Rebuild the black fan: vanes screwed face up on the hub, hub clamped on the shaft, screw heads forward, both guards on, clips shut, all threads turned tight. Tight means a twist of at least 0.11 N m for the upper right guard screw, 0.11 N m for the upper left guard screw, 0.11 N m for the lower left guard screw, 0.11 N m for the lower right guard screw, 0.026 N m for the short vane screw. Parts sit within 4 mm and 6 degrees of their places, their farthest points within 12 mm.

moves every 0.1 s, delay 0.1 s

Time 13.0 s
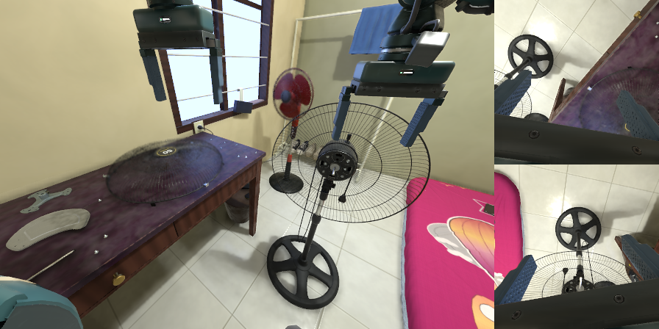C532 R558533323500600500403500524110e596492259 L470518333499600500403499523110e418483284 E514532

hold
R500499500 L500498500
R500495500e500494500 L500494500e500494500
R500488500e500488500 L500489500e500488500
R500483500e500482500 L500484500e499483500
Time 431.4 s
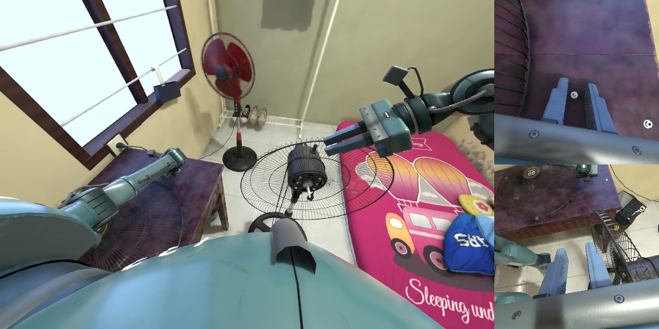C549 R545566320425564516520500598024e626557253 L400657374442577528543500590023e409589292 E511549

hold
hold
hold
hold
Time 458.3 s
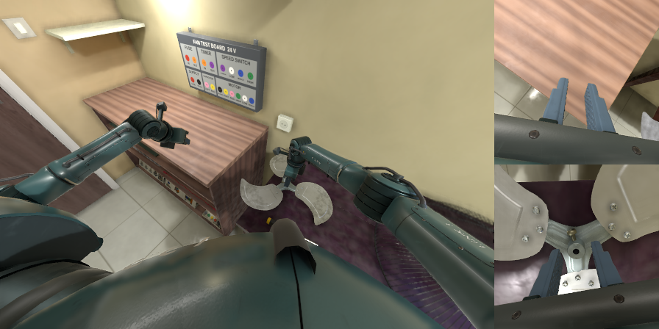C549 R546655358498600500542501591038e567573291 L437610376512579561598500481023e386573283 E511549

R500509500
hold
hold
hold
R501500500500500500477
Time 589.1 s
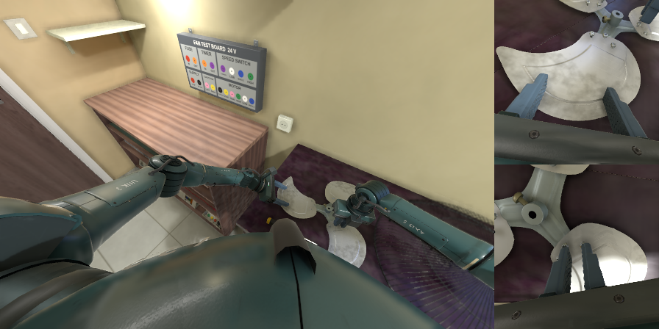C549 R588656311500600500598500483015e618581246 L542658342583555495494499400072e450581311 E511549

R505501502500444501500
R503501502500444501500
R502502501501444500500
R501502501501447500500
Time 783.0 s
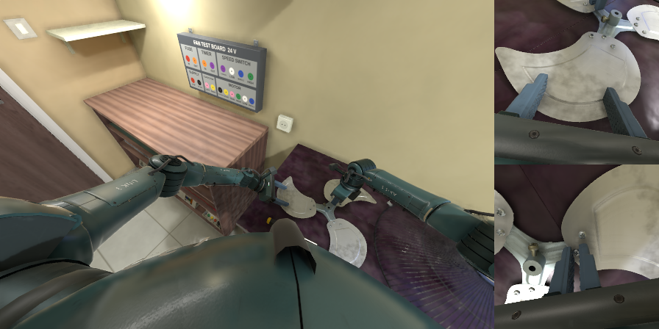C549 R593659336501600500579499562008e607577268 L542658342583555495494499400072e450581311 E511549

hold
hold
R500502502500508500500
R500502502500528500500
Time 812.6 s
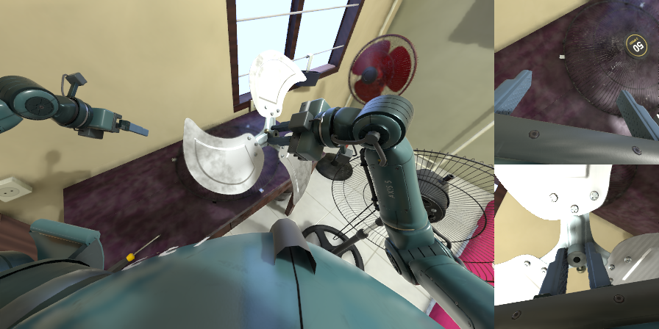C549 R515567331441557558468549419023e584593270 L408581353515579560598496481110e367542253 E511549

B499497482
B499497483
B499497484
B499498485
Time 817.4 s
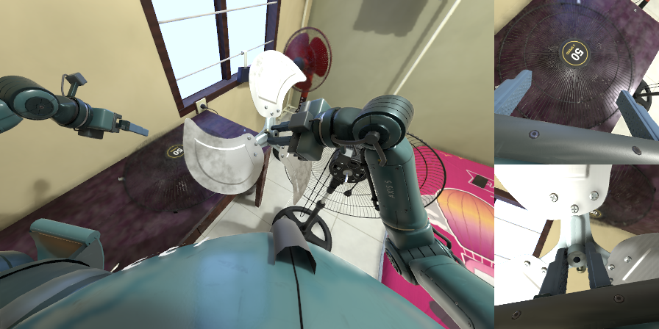C549 R515567331441557558468549419023e584593269 L408581353515579560598496481110e367542253 E511549

B499499494
B499499494
B499499495
B500499495
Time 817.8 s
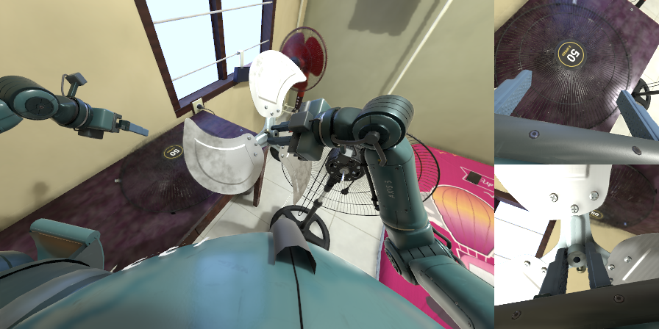C549 R515567331441557558468549419023e584593270 L408581353515579560598496481110e367542253 E511549

B500500496
B500500496
B500499497
B500499497
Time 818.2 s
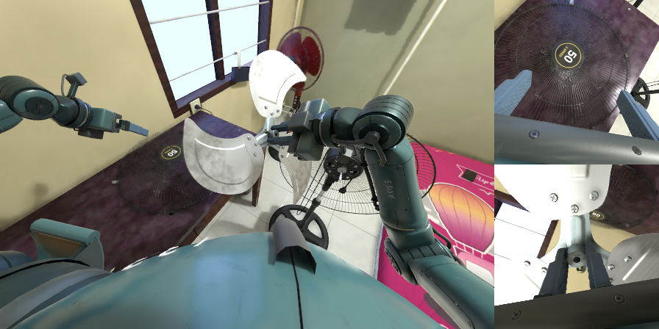C549 R515567331441557558468549419023e584593269 L408581353515579560598496481110e367542253 E511549

hold
B500500498
hold
B500499496
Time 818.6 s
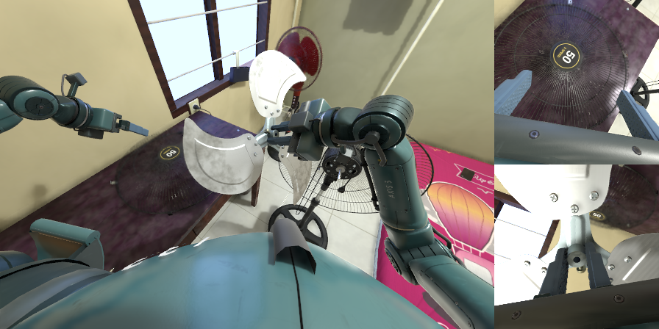C549 R515567331441557558468549419023e584593269 L408581353515579560598496481110e367542253 E511549

B499497483
B497494464
B496492449
B496491445
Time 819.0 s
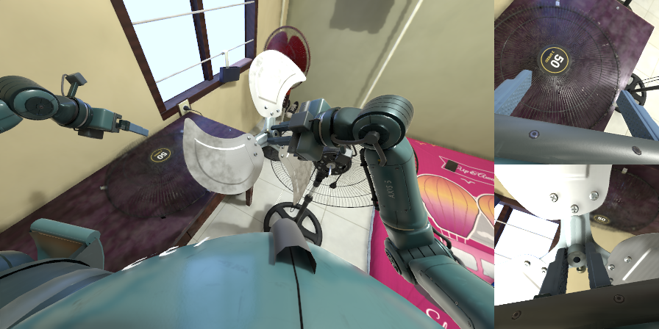C549 R515567331441557558468549419023e583593271 L408581353515579560598496481110e366542251 E512549

B497492450
B498494465
B499498484
hold
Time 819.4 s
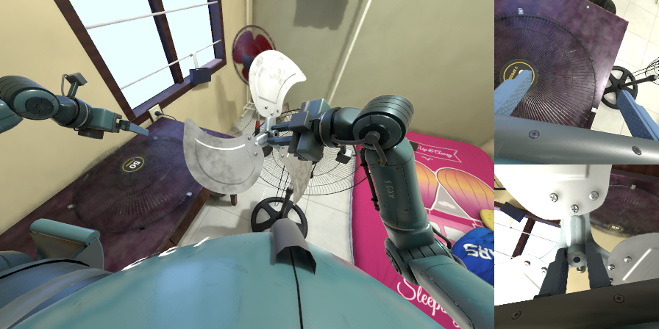C549 R515567331441557558468549419023e584593270 L408581353514579560598496481110e366542253 E511549

hold
hold
hold
hold
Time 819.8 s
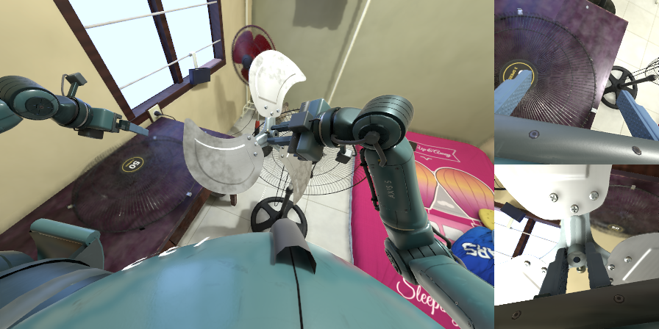C549 R515567331441557558468549419023e584593269 L408581353515579560598496481110e367542253 E511549

hold
hold
Re514491502
Re527481503
Re532475503
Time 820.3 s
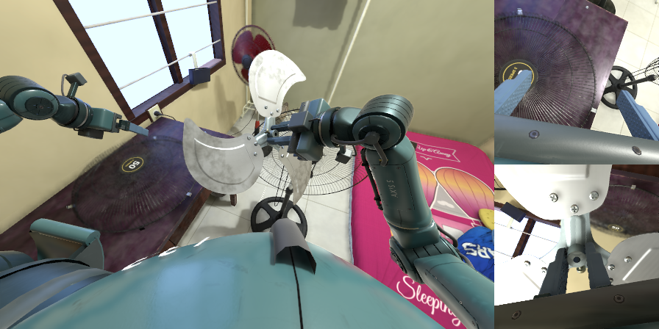C549 R515567331441557558468549419023e586592270 L408581353515579560598496481110e367541253 E511549

R500499499e531474502
Re529472502
R501500499502498500500e525479498
R503502498507495500500e518491490
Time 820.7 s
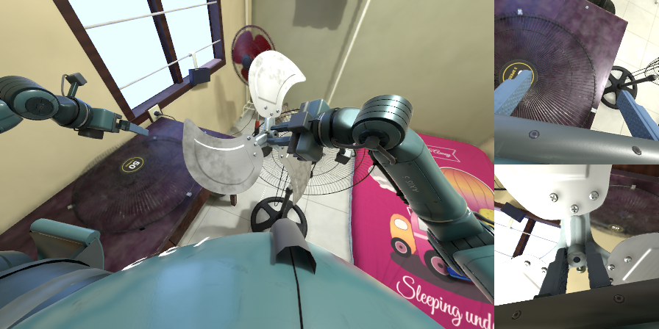C549 R515567331441556558468550419023e599582271 L408581353515579560598496481110e367542253 E511549

R505504497512491500500
R506506496517488500500
R507507495520487500500
R508507494522487501500
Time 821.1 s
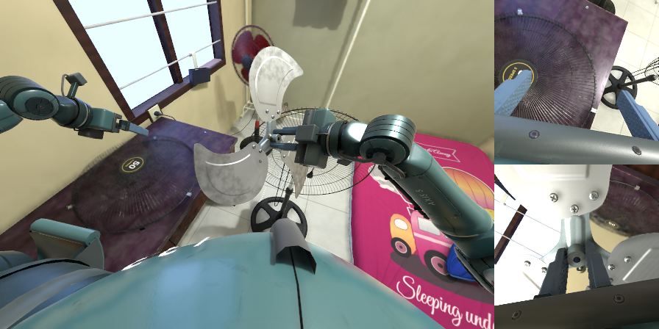C549 R517569330433545558480565426023e607581263 L408581353515579560598496481110e367542253 E511549

R509506495523489502500
R510507495524492503500e517500466
R510507495524495503500e516498468
R511508495524498504500e514496471
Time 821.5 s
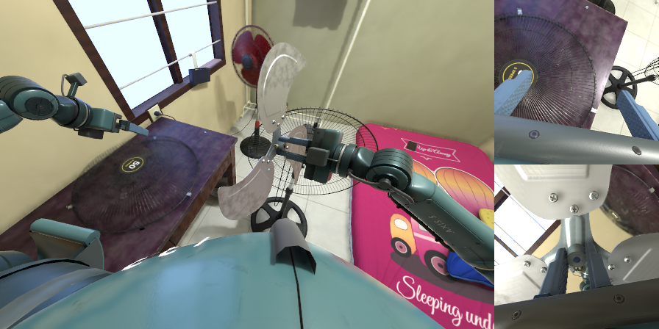C549 R521573328423524559488586450023e614583248 L408581353515579560598496481110e367541253 E511549

R512507495524502505500e511495474
R513508496524506505500
R513508496523510505500
R514508496521513504500
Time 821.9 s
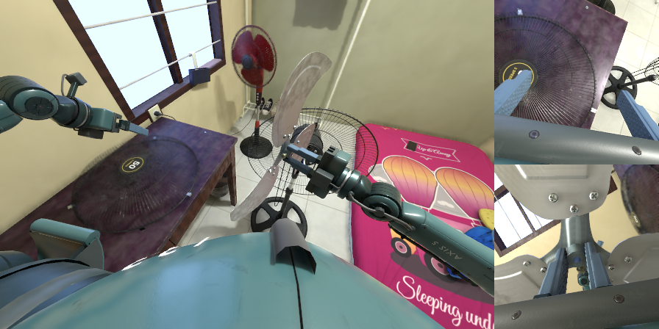C549 R526577326425497566481597482023e620581237 L408581353515579560598496481110e367542253 E511549

R514507496518516503500
R515508497515519502500
R516509497513522500500
R516509498511523499500
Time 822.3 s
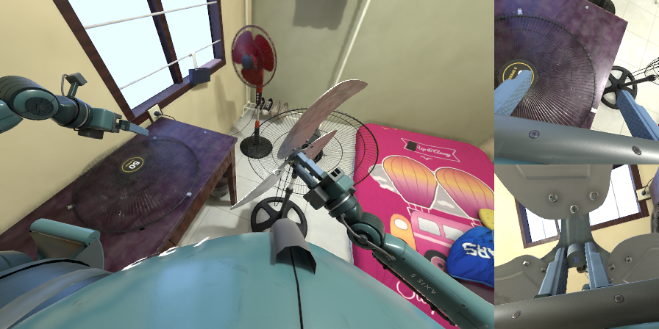C549 R532581324443477579478597512023e611593224 L408581353515579560598496481110e367542253 E511549

R515508500508524497500
R514507504505524495500
R513505508502523493500
R512503511499523491500
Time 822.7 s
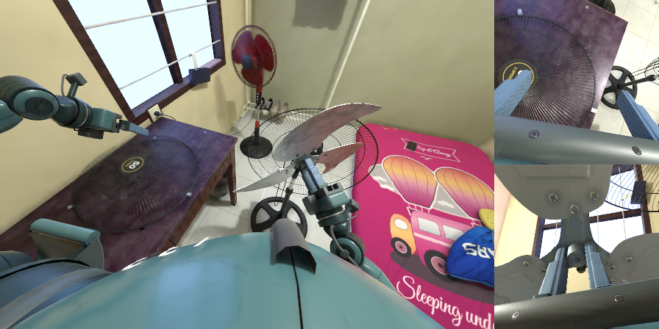C549 R538585325471471591492596528023e588607208 L408581353515579560598496481110e367542253 E511549

R509502511498519492500
R505501506498511495500
R501499502
hold
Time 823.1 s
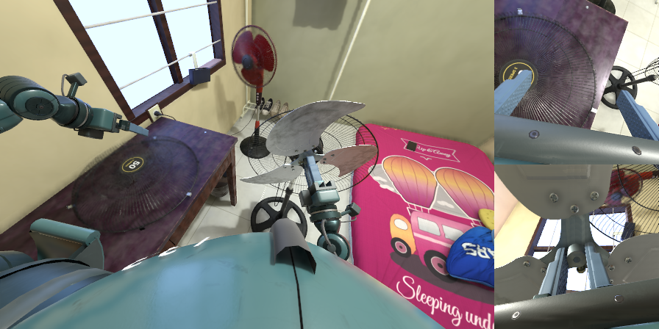C549 R542586328490476596507597525023e557613202 L408581353515579560598496481110e367542253 E511549

R499498500501499501500
hold
R499499500501500500500
R500499500
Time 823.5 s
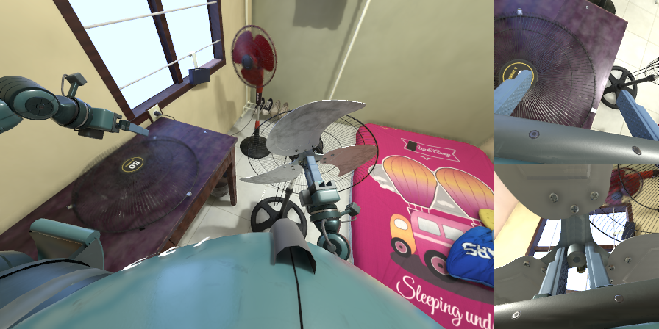C549 R541586328489475596506596526023e556613202 L408581353515579560598496481110e367542253 E511549

hold
hold
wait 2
Re508500501
Re512500502
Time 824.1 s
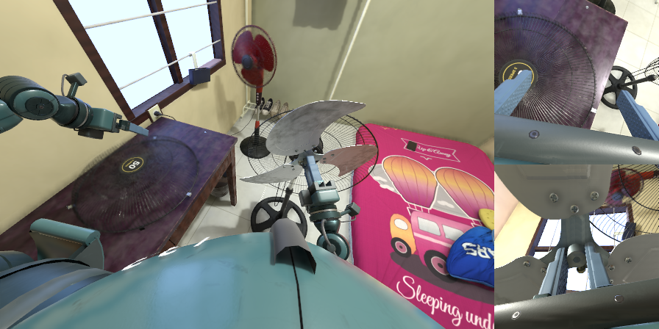C549 R541586328489475596507596526023e557613202 L408581353515579560598496481110e367542253 E511549

Re517500503
Re525500506
Re538498510
R499499500e548496515
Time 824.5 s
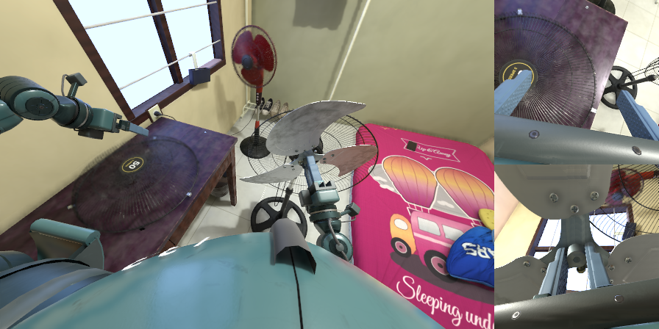C549 R541586328489474596506596526023e564613203 L408581353515579560598496481110e367542253 E511549

Re551492519
Re550489522
Re547486525
Re543484527
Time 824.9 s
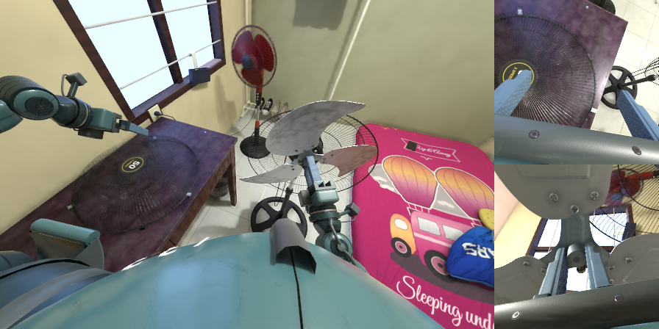C549 R541586328490474596506596526023e584610211 L408581353515579560598496481110e367542253 E511549

R500499500500499500500e539481528
R499499500e534480529
Re530479530
Re526479531
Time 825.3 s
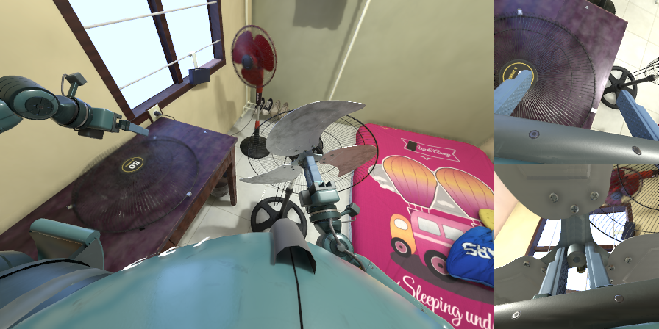C549 R541586328489475596506596526023e600602222 L408581353515579560598496481110e367542253 E511549

Re523478531
Re519477531
R500499500e516477530
Re513477530
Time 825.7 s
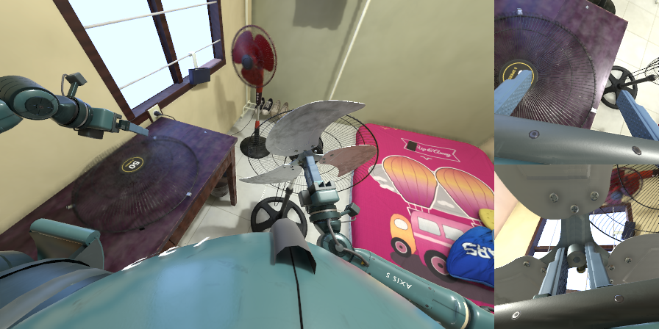C549 R541585328489475596506596526023e610593235 L408581353515579560598496481110e367542253 E511549

Re509482523
hold
hold
hold
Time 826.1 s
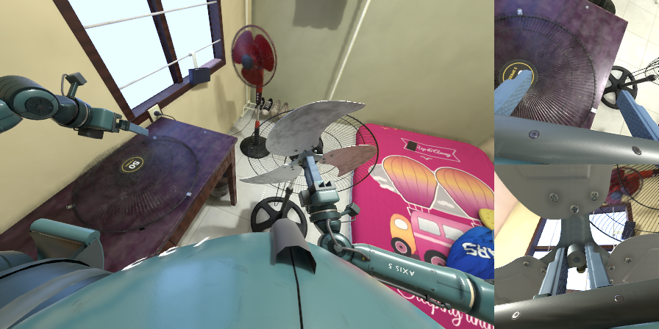C549 R541586328489475596506596526023e614586244 L408581353515579560598496481110e367542253 E511549

hold
R502503495499504497500
R504507490497508493500
R507509491494512490500
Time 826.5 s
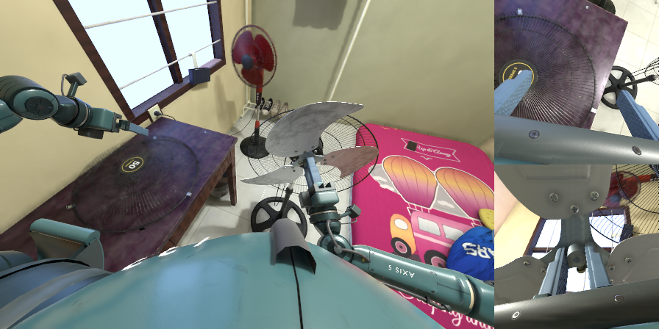C549 R542587327492476597510596524023e614586243 L408581353515579560598496481110e367542253 E511549

R509508497493515488500
R510506508492516486500
R510503518491516486500e486507518
R510500524490515486500
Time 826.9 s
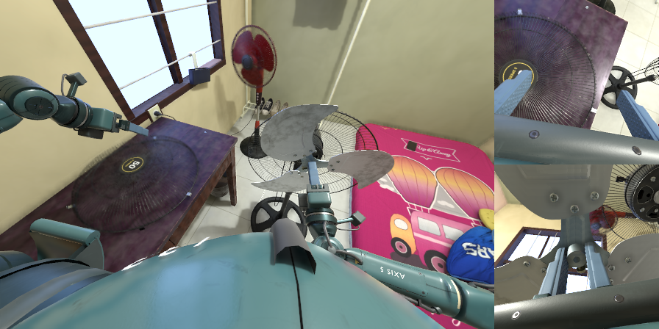C549 R546590328510487599532594509023e610590244 L408581353515579560598496481110e367542253 E511549

R510500525490513486500
R511500528493510489500
R512499534496506493500
R512499540
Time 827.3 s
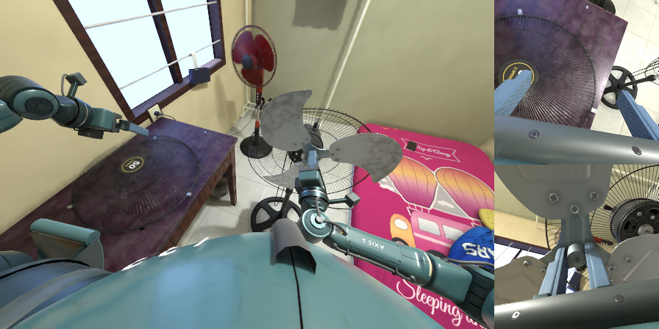C549 R550590337525496597547588491023e604591253 L408581353515579560598496481110e367542253 E511549

R512498542e498490518
R511498535501500500500e498491516
R509498527e498493511
R504499514
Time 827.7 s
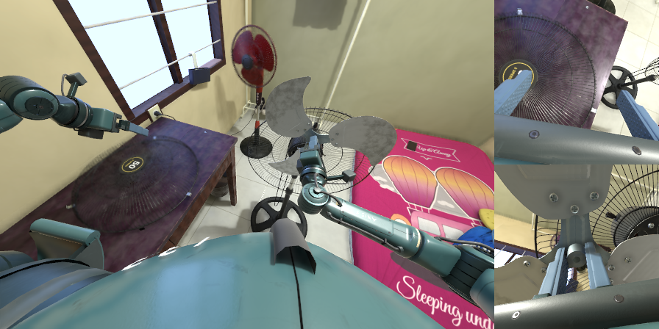C549 R556590355528497596549586488023e602588260 L408581353515579560598496481110e367541253 E511549

hold
hold
hold
R500499500
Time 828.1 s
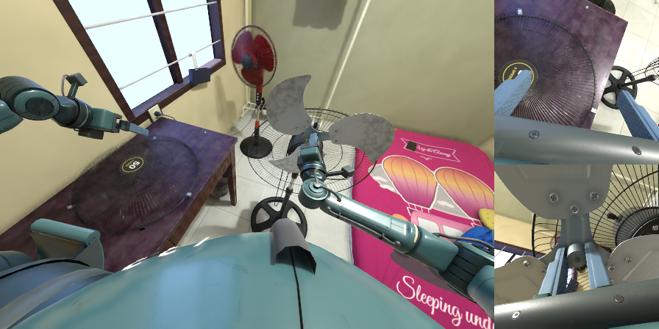C549 R556590358528497596549587489023e602588261 L408581353515579560598496481110e367542253 E511549

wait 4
R499500500 L500501500
R499505500e500506501 L500506500e500507500
R500512500e501513501 L500513500e500514500
R501518500e501519500 L500519500e500520500
R500522500e500522499 L500524500e500521500
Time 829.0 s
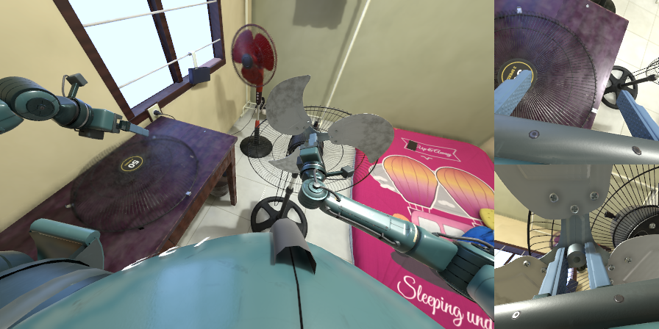C549 R556590358528497596549587489023e602588261 L408581353515579560598496481110e367541253 E511549

R500526500e499523499 L500526500e500521499
R499524500e499522500 L500524499e500521499
R500521500e500521500 L500522499e500521500
R500519499e500521500 L500521500e500521500
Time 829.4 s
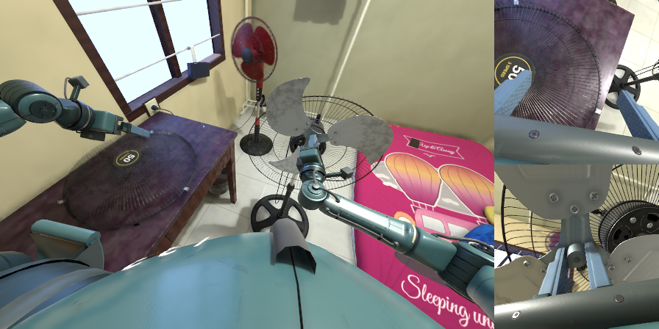C549 R556592358527497596549587489023e602588261 L408583353515579560598496481110e367541253 E511549

R500519499e501521500 L500521500e500521500
R500521500e500522500 L500522500e500522500
R500521500e500522500 L500521499e500522500
R500521500e500522500 L500521500e500522500
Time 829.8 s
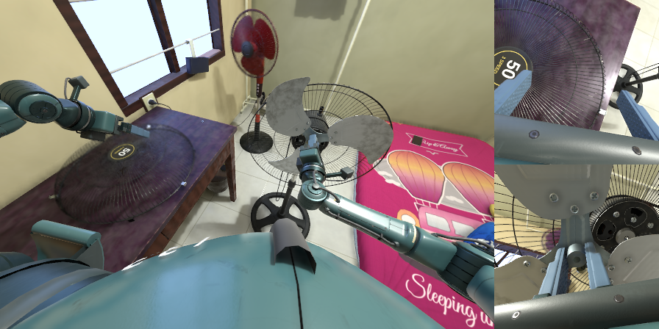C549 R556592358528497596549587489023e602588261 L408583353515579560598496481110e367541253 E511549

R500519500e501521500 L500521500e500522500
R500519500e501521500 L500520500e500522500
R500519500e500521500 L500520500e500522500
R500517500e501520500 L500518499e500521500
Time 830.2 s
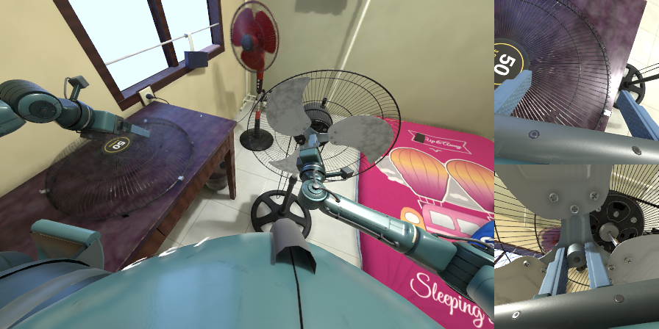C549 R556591358527497596549587489023e602588261 L408582353515579560598496481110e367541253 E511549

R500512500e501516501 L499512500e500518500
Re501509501 L500506499e500511500
L500501500
hold
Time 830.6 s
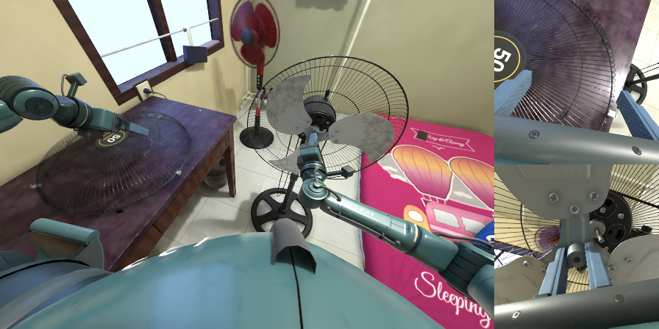C549 R556590358528497596549587489023e602587261 L408581353515579560598496481110e367542253 E511549

hold
hold
hold
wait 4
R504508504
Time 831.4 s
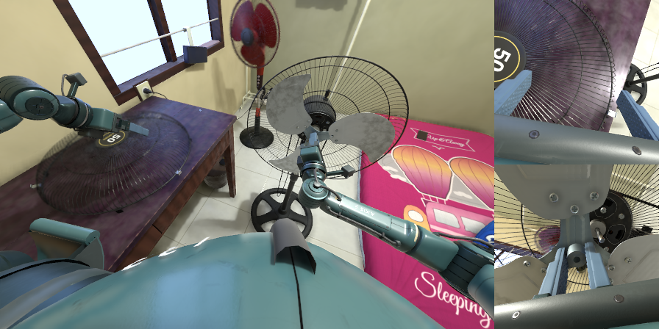C549 R556590358528497596549587489023e602587261 L408581353515579560598496481110e367542253 E511549

R507516508500499500500
R509521511
R509519511
R506513510
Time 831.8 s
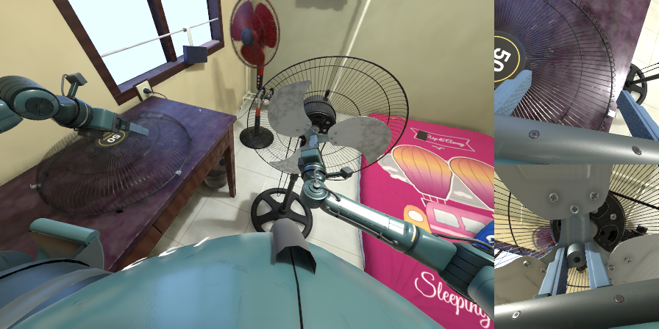C549 R559596361527497596549587489023e602588261 L408581353515579560598496481110e367542253 E511549

R505506509
R503501506500500500500
hold
hold
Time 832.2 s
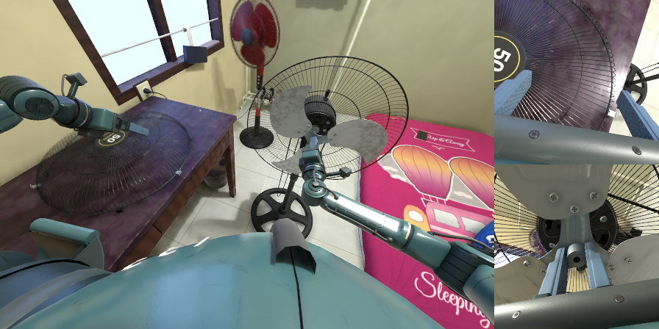C549 R561599364527497596549587489023e601588262 L408581353515579560598496481110e367542253 E511549

hold
R500499501
R500499503
R500498505
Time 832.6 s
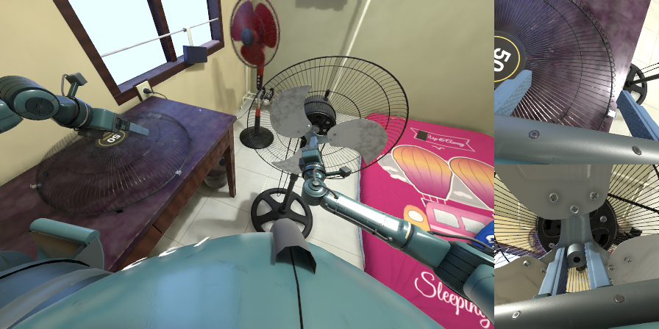C549 R561600365527498596549587489023e601588262 L408581353515579560598496481110e367542253 E511549

R500498505
R501499505
R501499505
R501499505
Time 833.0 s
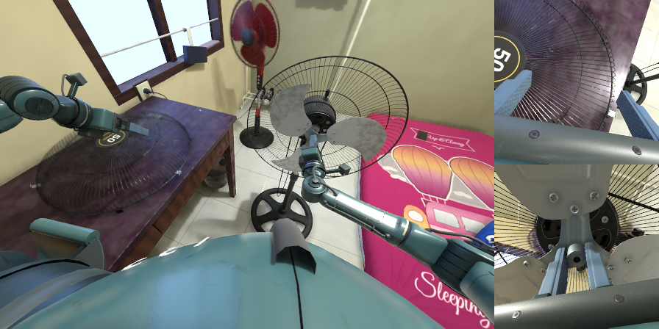C549 R561599367527498596549587489023e600588263 L408581353515579560598496481110e367542253 E511549

R501499504
R501499504
R501499505
R501499505
